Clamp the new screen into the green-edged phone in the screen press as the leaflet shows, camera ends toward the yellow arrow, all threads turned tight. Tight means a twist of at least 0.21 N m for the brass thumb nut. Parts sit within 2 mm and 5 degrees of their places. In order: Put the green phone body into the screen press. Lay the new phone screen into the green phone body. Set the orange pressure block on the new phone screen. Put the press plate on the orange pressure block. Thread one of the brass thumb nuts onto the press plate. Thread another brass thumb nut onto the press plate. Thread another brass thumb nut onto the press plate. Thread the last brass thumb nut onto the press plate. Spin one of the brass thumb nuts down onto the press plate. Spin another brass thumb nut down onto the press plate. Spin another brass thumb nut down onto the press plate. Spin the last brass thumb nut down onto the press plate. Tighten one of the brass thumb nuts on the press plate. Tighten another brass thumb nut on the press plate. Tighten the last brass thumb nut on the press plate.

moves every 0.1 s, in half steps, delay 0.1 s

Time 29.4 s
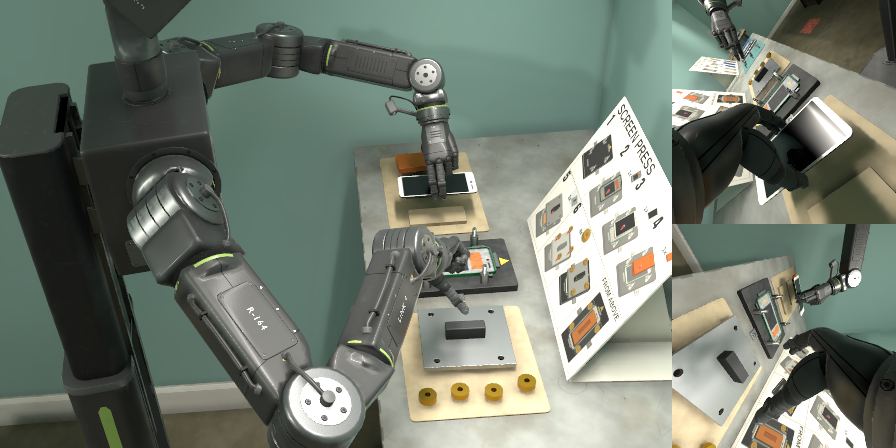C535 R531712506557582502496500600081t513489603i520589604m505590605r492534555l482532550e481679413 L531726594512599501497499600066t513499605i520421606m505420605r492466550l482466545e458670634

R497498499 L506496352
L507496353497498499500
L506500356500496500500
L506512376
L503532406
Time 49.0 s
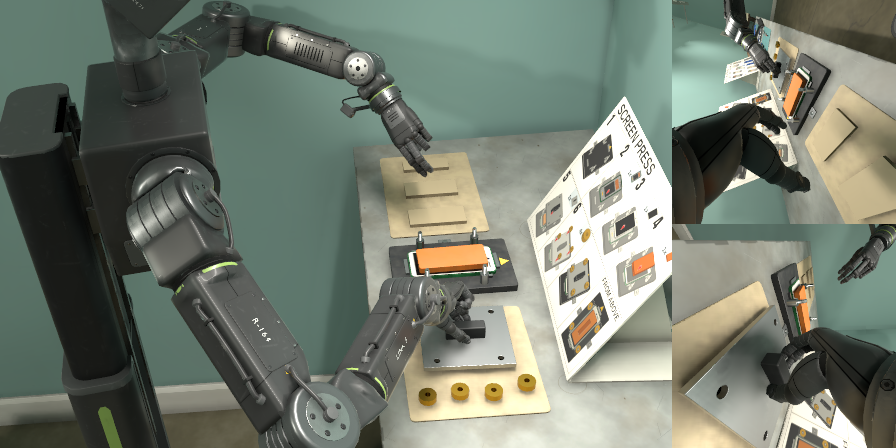C535 R534736508558582501499500600030t513518604i519562605m505560605r492534555l483532550e478690418 L524713602557582507488500599072t513503605i520419606m505418605r492466556l482467550e430662648

Rt500504500i501495500m500495500
Rt500504500m500495500
Rt500499500i501495500m500495500
Ri501494500m500495500
Rm500499500
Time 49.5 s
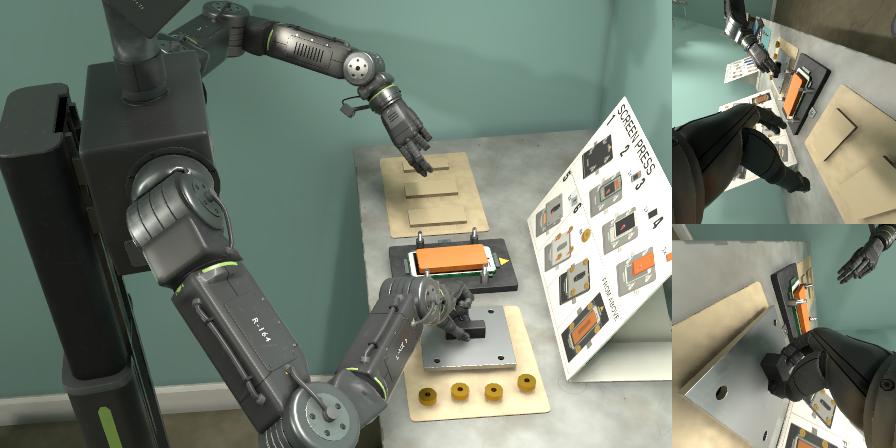C535 R534736508558582501499499600023t513521605i519560606m505552606r492534555l483532550e478690418 L523713602557582507488500599072t513503605i520419606m505418605r492466556l482467550e430662648

Ri501493500m500501500
Ri501493499
Ri500492499
Ri500492499
hold
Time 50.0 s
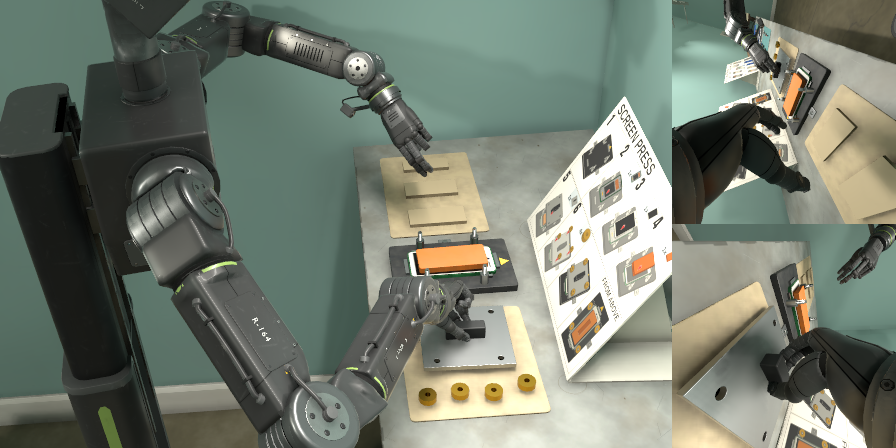C535 R534736508558582501499499600020t513520604i519553605m505553606r492534555l483532550e478690418 L524713602557582507488500599072t513503605i520419606m505418605r492466556l482467550e430662648

Ri501495500
Rt500507499i500497499m500496499
Rt501515497i499493498m500492497r500500498l500500498
Rt502520494i499490496m500490496
Rr500500497
Rt502519494i499488496m499489496l501500498
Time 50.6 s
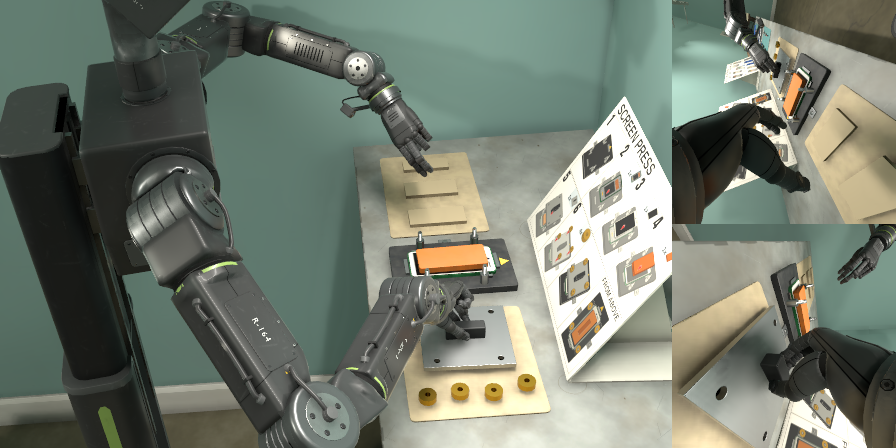C535 R534736508558582501499500600015t513524604i520551605m506551605r492534553l482533548e478690418 L524713602557582507488500599072t513503605i520419606m505418605r492466556l482467550e430662648

R498496496i499490496r500500498
R498484496r500500498l501500498
R499462498
R497434504i498490497m499490495r500500498l500500498
R496420524
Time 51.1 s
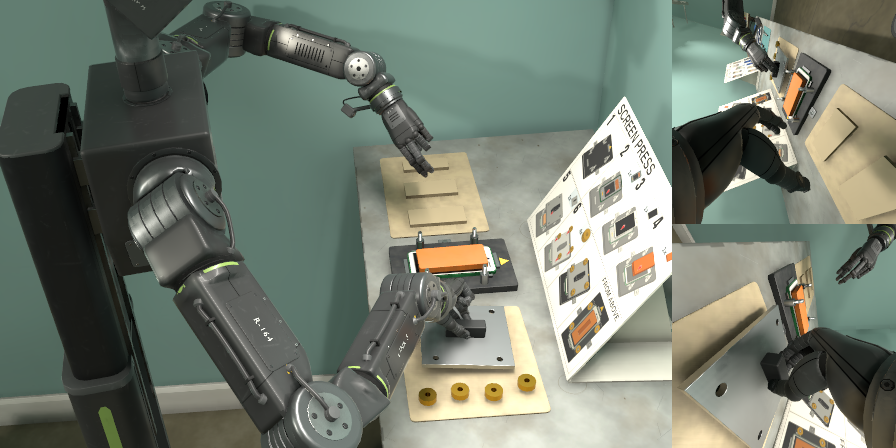C535 R534732508557582501499500600015t514523605i520551605m505550606r492534550l483533545e479689418 L524713602557582507488500599072t513503605i520419606m505418605r492466556l482467550e430662648

R493420556r500500498
R495436588
R496458614502498499500
R496476628
R494488633502496499500
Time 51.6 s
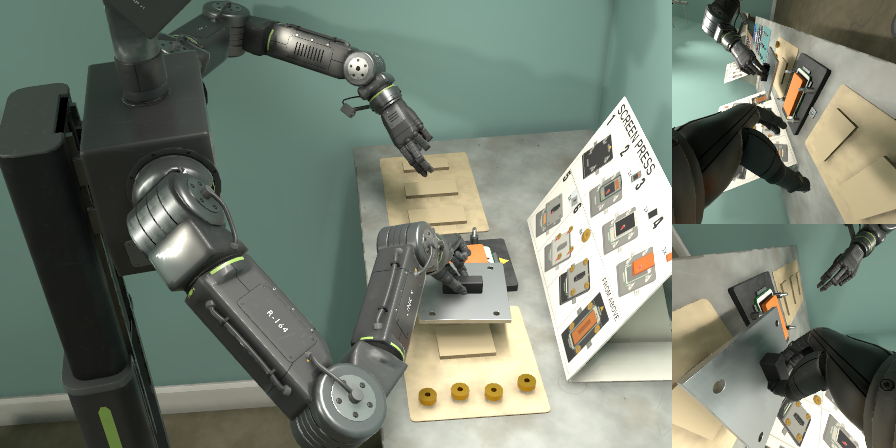C535 R534721525557582501498500600015t514523605i520551606m505550605r492533549l483533544e488693431 L524713602557582507488500599072t513503605i520419606m505418605r492466556l482467550e430662648

R493490631t499520493r499501499l500501499
R491492628
R492496614499498498500
R494504596
R495512571
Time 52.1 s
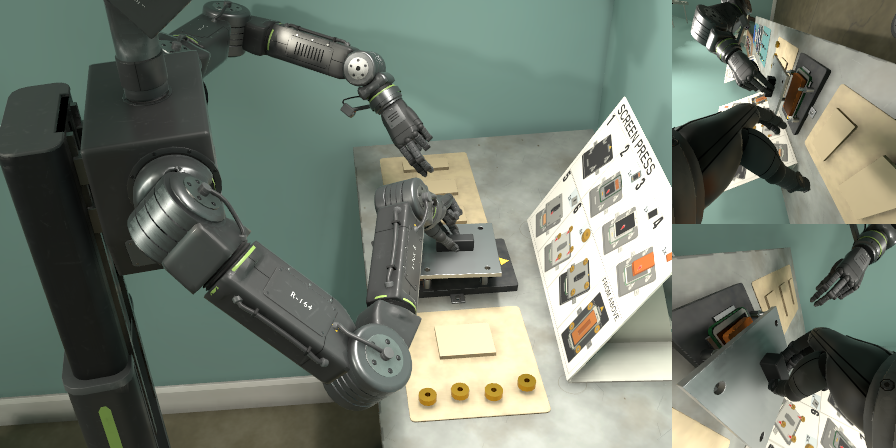C535 R533721550557582501497501600015t514523604i520551606m505550605r491534548l482534543e495699455 L524713602557582507488500599072t513503605i520419606m505418605r492466556l482467550e430662648

R495518542502498499500
R496516520
R495510504r500501499l500501500
hold
hold
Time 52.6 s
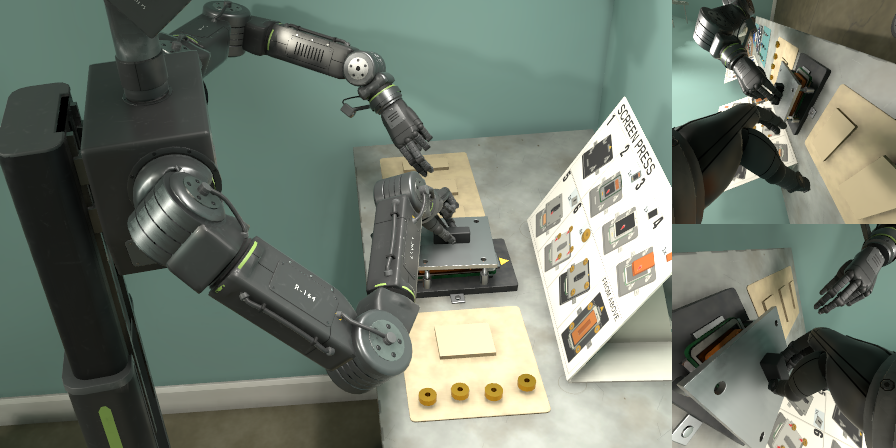C535 R533724555558582502496500600015t513523604i520551606m505550605r491535547l482534543e495700460 L524713602557582507488500599072t513503605i520419606m505418605r492466556l482467550e430662648

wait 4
R498496496
Rt498519493r500501500
R498496496
hold
hold
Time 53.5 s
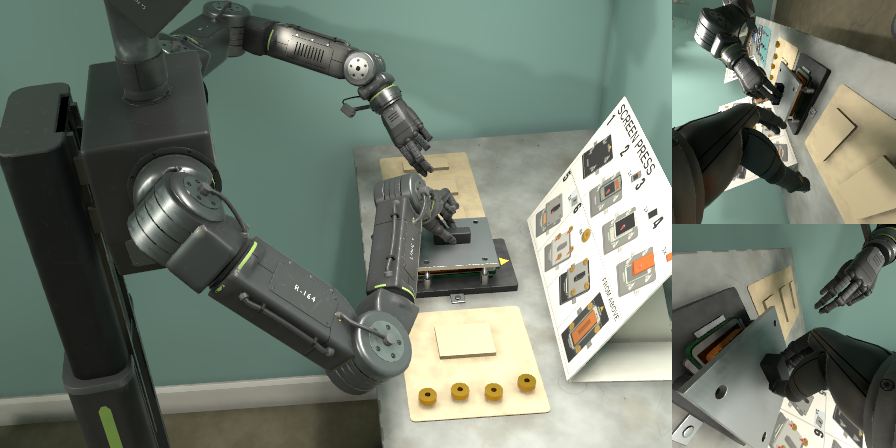C535 R533724555558582502496500600015t512523604i519551606m505551606r492536547l482535543e495700460 L524713602557582507488500599072t513503605i520419606m505418605r492466556l482467550e430662648

hold
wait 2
R496504497502498499500
R496512495504498498500
R496520495
R496524495t501519494
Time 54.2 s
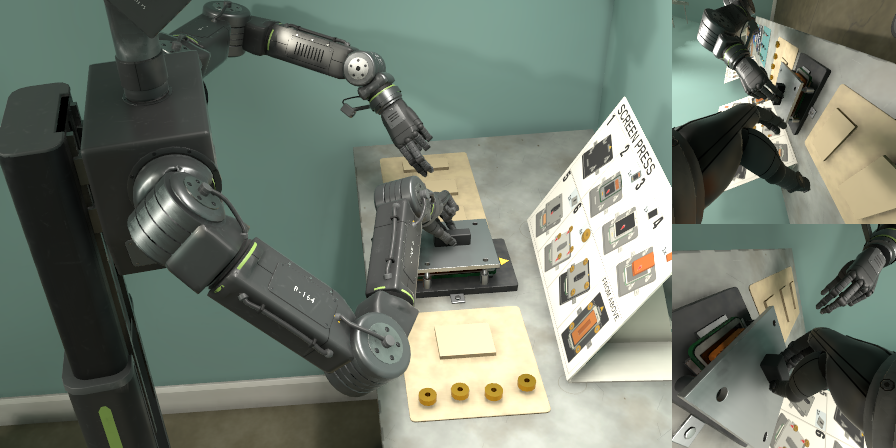C535 R533726555558581504495499600015t512523604i519551606m505551606r492536547l482535543e494701459 L524713602557582507488500599072t513503605i520419606m505418605r492466556l482467550e430662648

R496524497
R496520497
R497512499
hold
hold
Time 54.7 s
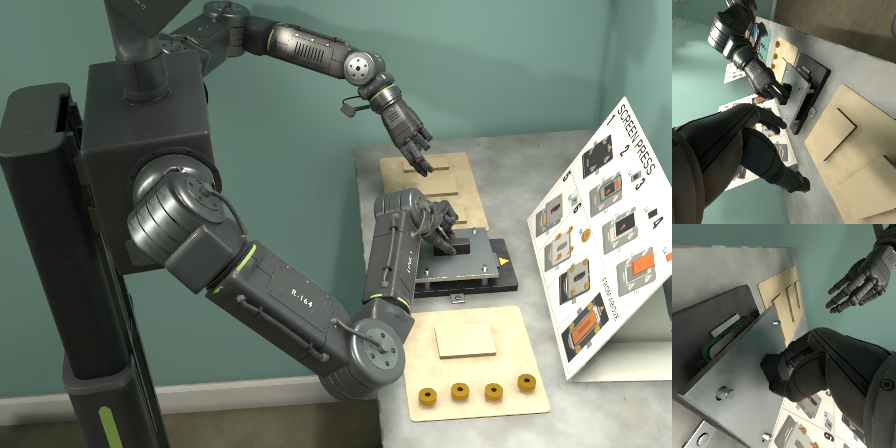C535 R533730555558581504495499600015t512523604i519551606m505551605r492536547l482535543e493703458 L524713602557582507488500599072t513503605i520419606m505418605r492466556l482467550e430662648

hold
R496500497t500515496i499493498m500492497
Rt500505499i500498499m500497499
Rt500499500i500501500m500501500
Rt500499500i500501500m500501500
Rt500499500i500502500m500502500
R499496498t500498500i500503500m500502500
R499484498t500495500i500508500m500507500r500499501l500500501
R500468496t501490500i500514500m500512500r500499504l500499503
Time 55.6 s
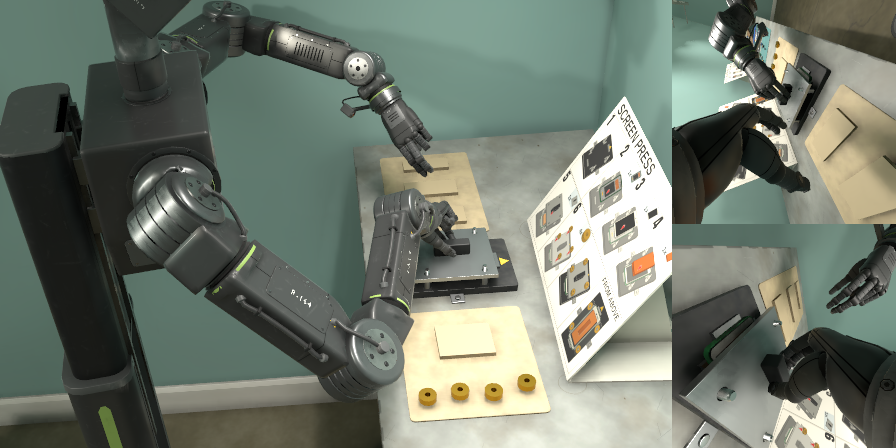C535 R532730555558581504495498600023t512519605i519555606m505555606r492536548l482535543e493703459 L524713602557582507488500599072t513503605i520419606m505418605r492466556l482467550e430662648

R504452480500500504500m500512500r500499503
R512446459501500511500t500496500m500507499r500499506l501499505
R524458425500500520500t500499500m500503499r500499504
R533478396497500528500r500500504
R540490378497500532500l500500501
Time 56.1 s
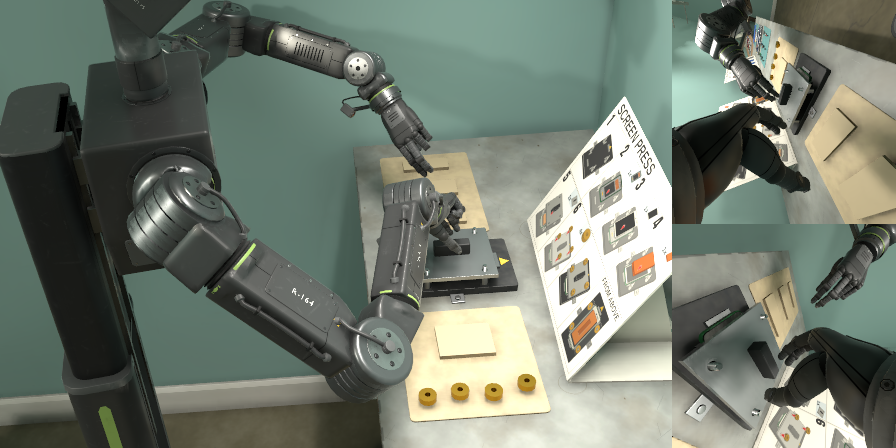C535 R535722548553585504495498600042t513512605i519567606m505566605r492534554l482533549e495699454 L524713602557582506488500599072t513503605i520419606m505418605r492466556l482467550e430662648

R542498368496500535500r500500501
R545500364499500536500l500500501
R546500362497500537500
R546502362497500537500
R546502362497500537500
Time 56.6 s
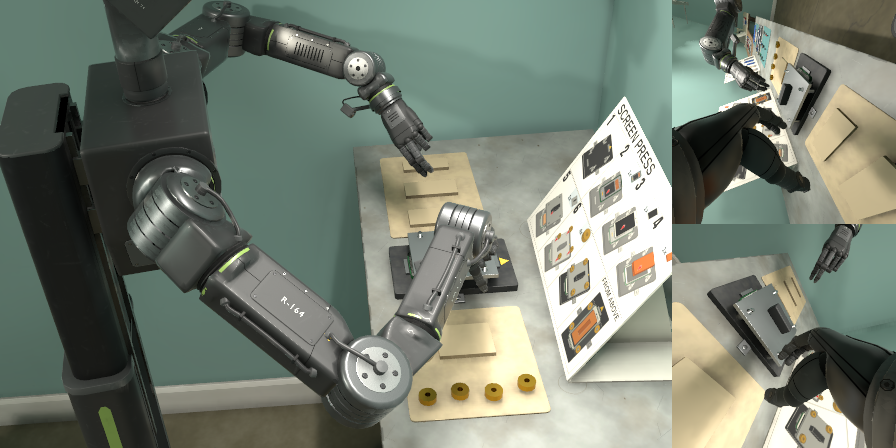C535 R544722519528596502495500600042t513512605i519567606m505567605r492534555l482533550e494688434 L524713602557582507488500599072t513503605i520419606m505418605r492466556l482467550e430662648

R545502364499500536500
R543504365498500534500
R542516372497500532500e500474480
R537530381497500528500e507470486
R529544402498500519500e506480493
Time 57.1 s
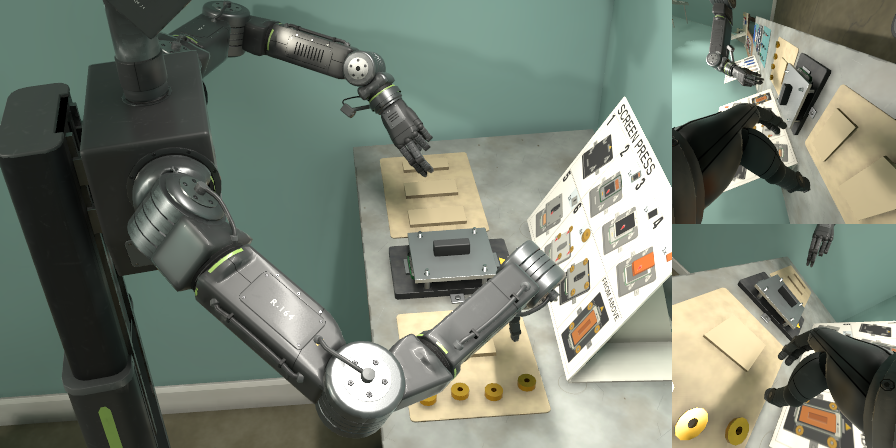C535 R552725493505600501495499600042t513512605i519567606m505567605r492534555l482533550e493682427 L524713602557582507488500599072t513503605i520419606m505418605r492466556l482467550e430662648

R523548425499500512500
R515544451
R508534470
R501522484
hold
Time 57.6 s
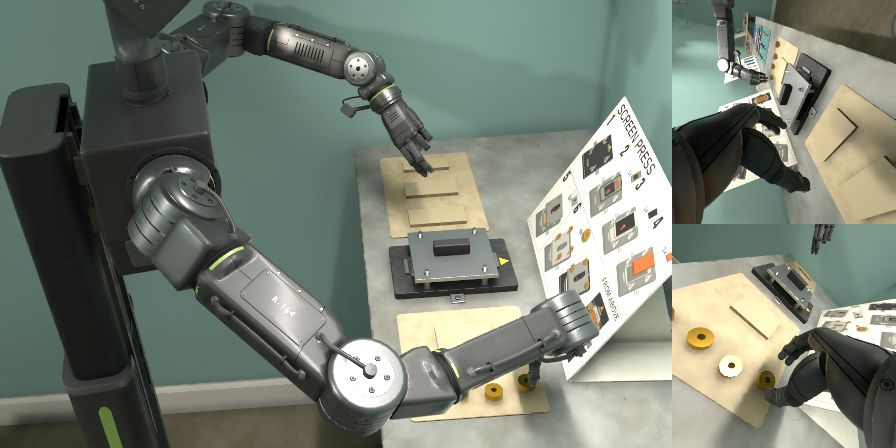C535 R555733482500600501495499600042t513512605i519567606m505567605r492534556l482533550e493682427 L524713602557582507488500599072t513503605i520419606m505418605r492466556l482467550e430662648

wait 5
R498498501
hold
hold
R498498501
hold
hold
R498514501
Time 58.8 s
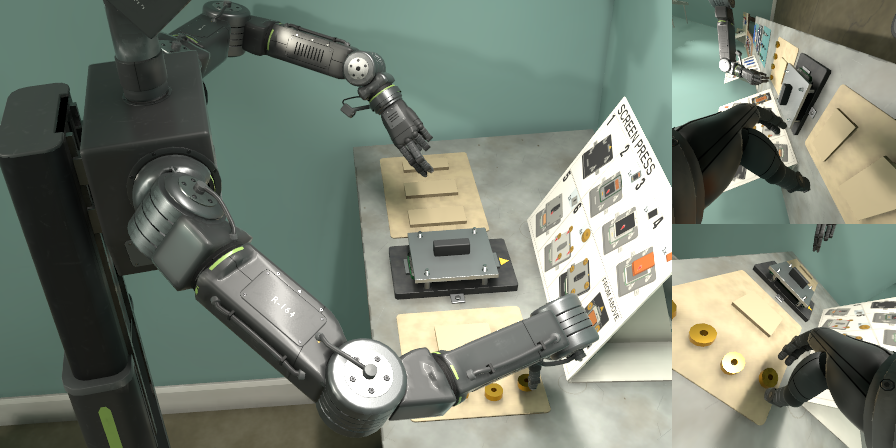C535 R555734482500600500495500600042t513512605i519567606m505567605r492534556l482533550e493682427 L524713602557582507488500599072t513503605i520419606m505418605r492466556l482467550e430662648

R498528501
R498536501
R498534501
R498522501
hold
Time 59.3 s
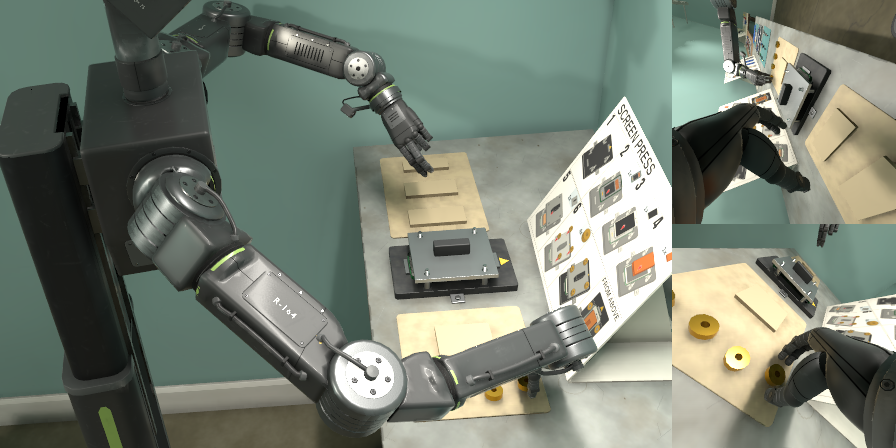C535 R556740482500600500495500600042t513512605i519567606m505567605r492534556l482533550e493684429 L524713602557582507488500599072t513503605i520419606m505418605r492466556l482467550e430662648

hold
R497500499
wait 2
Rt500505500i500495500m500495500
hold
Rt500505500i500495500m500495500
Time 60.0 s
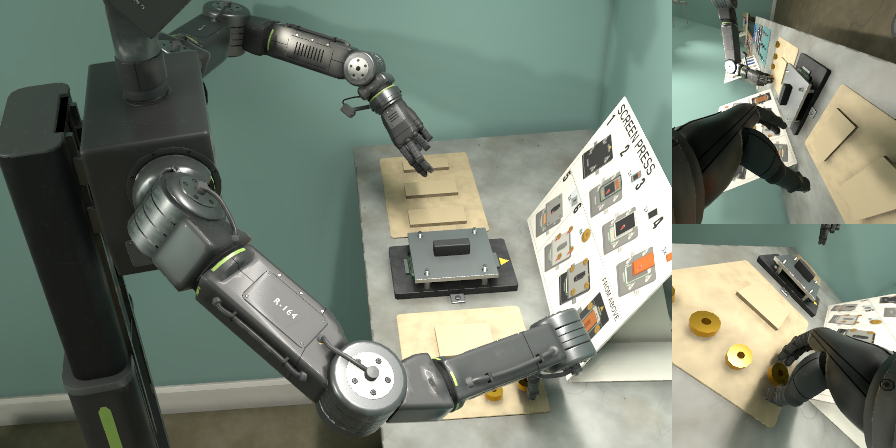C535 R555740482500600500495500600036t513515605i519563606m505563605r492534556l482533550e493685429 L524713602557582507488500599072t513503605i520419606m505418605r492466556l482467550e430662648

Rt500505500i500494500m500495500
Rt500504500i501494500m500495500
Rt500504500i500494500m500495500
Rt500505500i500494500m500495500
Rt500501500i500494500m500495500
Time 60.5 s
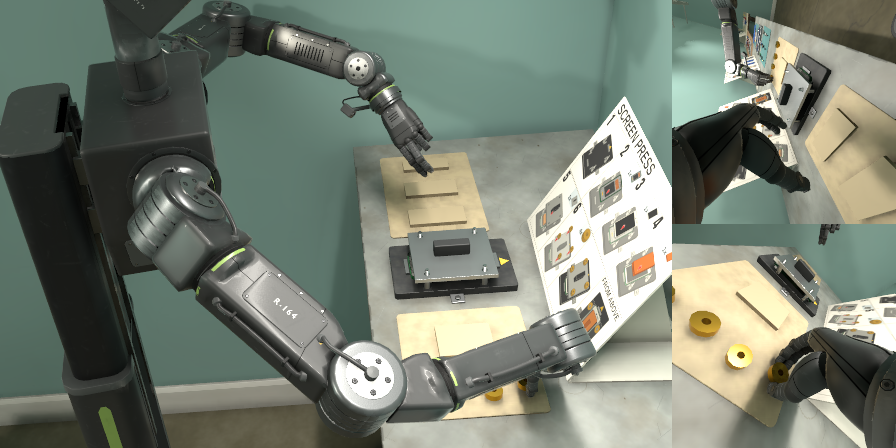C535 R555740482500600500495500600023t513520605i520556606m505556605r492534556l482533550e493685429 L524713602557582507488500599072t513503605i520419606m505418605r492466556l482467550e430662648

Ri500499499m500495500
Rt500506499i500497499m500499500
Rt501513497i499496498m500499498r500500498l500500498
Rt501514497i499494499m500498498
R497490499t501510498i499495499r500500497l501500498
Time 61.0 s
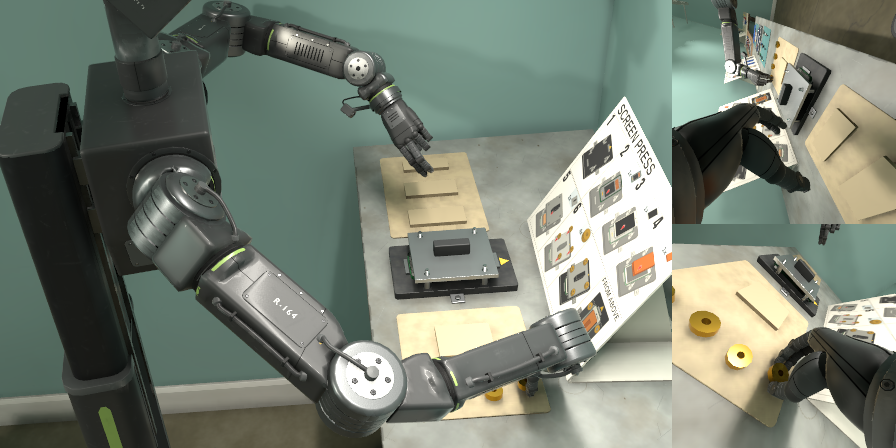C535 R556740482500600500495500600021t512521605i520555606m505555605r492534554l482533549e493685429 L524713602557582507488500599072t513503605i520419606m505418605r492466556l482467550e430662648

R498474501i499494499m500496499l501500498
R499450503i499494498r500500498
R497428508r500500498l500500498e509470487
R495420531t501510497i499494498r500500498l500500498e516460492
R490426569m500496498r500500498e527464510
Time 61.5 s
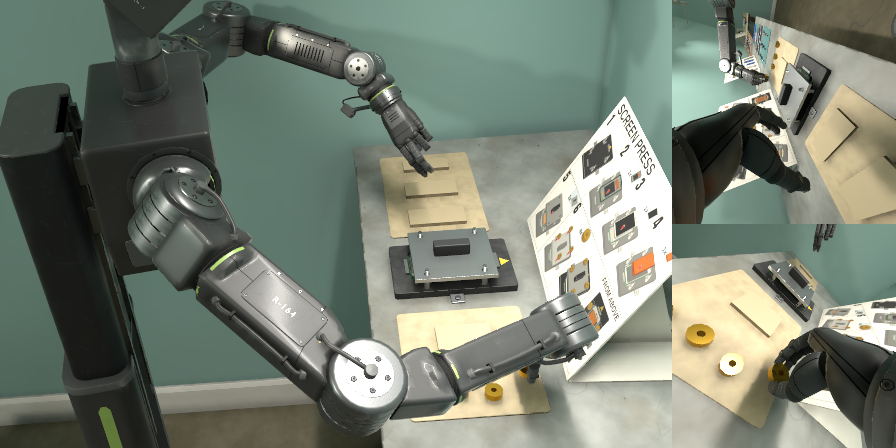C535 R555731484500600500495500600021t512521605i520554605m505555605r492534551l482533546e494680427 L524713602557582507488500599072t513503605i520419606m505418605r492466556l482467550e430662648

R486442603r500500498l500500498
R484462627r500500498
R482476636t502511498r500501498l500501498
R480484642m500495499
R481486644t502512497i499493498
